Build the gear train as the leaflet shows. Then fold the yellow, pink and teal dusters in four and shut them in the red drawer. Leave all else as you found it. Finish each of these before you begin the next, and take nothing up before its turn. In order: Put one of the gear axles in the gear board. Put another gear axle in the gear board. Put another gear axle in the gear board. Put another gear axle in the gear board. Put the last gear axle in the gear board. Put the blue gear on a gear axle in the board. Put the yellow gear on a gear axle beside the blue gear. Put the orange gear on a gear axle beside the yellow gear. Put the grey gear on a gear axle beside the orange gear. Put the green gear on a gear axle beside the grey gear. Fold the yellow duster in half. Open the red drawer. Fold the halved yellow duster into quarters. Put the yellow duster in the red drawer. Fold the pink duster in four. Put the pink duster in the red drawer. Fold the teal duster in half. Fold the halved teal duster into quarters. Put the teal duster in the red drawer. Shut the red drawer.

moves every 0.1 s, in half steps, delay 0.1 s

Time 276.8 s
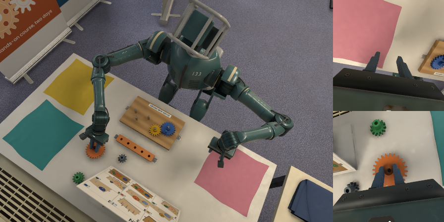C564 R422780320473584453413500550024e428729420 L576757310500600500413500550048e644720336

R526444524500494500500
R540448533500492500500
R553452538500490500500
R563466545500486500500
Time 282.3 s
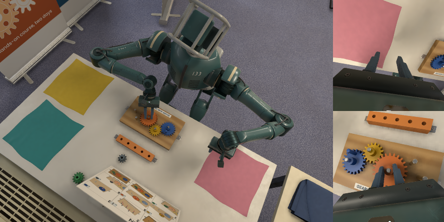C564 R492778366498583445400500504024e425727429 L576757310500600500413500550048e643720336

R498522498
R498524498504502500500
R500524498
hold
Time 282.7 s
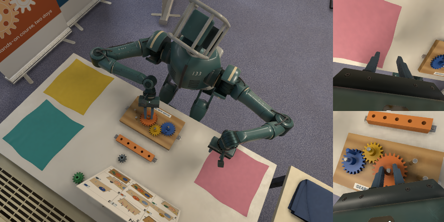C564 R492779366498583445400501504024e425727429 L576757310500600500413500550048e644720336

hold
R498516496
R498512496
R500506496
R500500496
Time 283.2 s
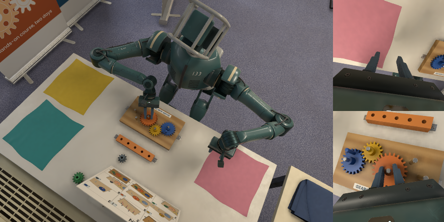C564 R492779366498584445400501505024e425727429 L576757310500600500413500550048e644720336

R500494496
R500490496500498502500
R500490496
R500490496498496500500
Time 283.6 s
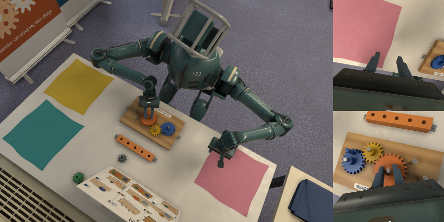C564 R492778366498584447400500504024e425727428 L576757310500600500413500550048e644720336

hold
R500494498498498500500
R500496498498498500500
hold
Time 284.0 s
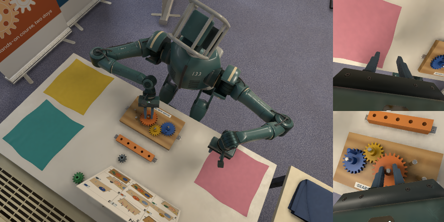C564 R492777366499584446400500502024e425726428 L576757310500600500413500550048e643720336

hold
R500500498
R500502498
R500504498
R500506498
R500506498e500498500
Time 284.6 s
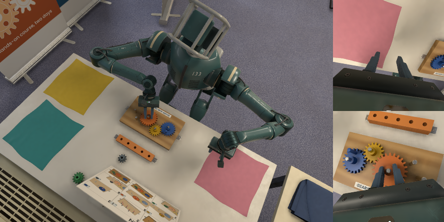C564 R492778366499584446400500502024e425726429 L576757310500600500413500550048e643720336

R500508498
R500508498
R500508498
hold
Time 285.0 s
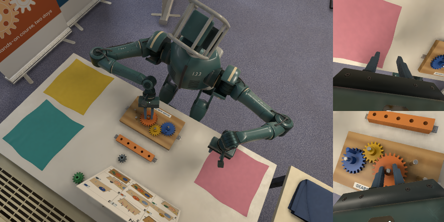C564 R492779366499584446400500502024e425726429 L576757310500600500413500550048e643720336

R498510498
hold
hold
R500506498
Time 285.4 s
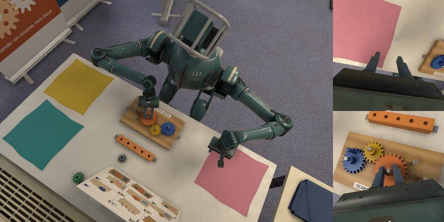C564 R492779366500584445400501501024e424727429 L576757310500600500413500550048e643720336

R500504498
R500500498
R500498498
R500496498
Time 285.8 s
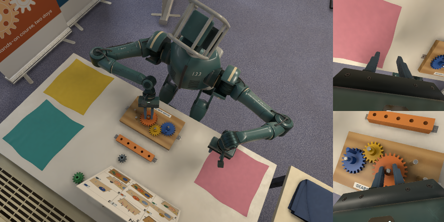C564 R492779366499584446400500502024e424726429 L576757310500600500413500550048e643720336

R500494500500498500500
R500496500498496500500
R500500500498496500500
R500504500
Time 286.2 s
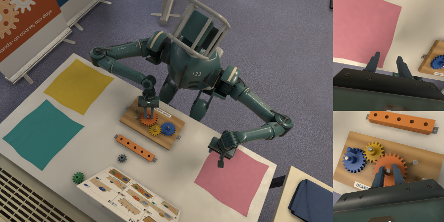C564 R492778366500584446400500500024e424726429 L576757310500600500413500550048e643720336

R500506500
R498506500
R498506500
R500506500
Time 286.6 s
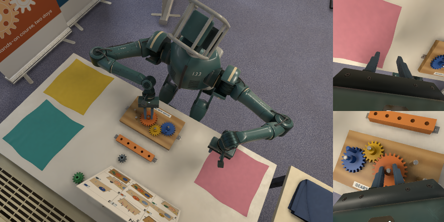C564 R492779366501584446400500499024e424727430 L576757310500600500413500550048e643720336

R500506498
hold
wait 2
R500502500
R500504500
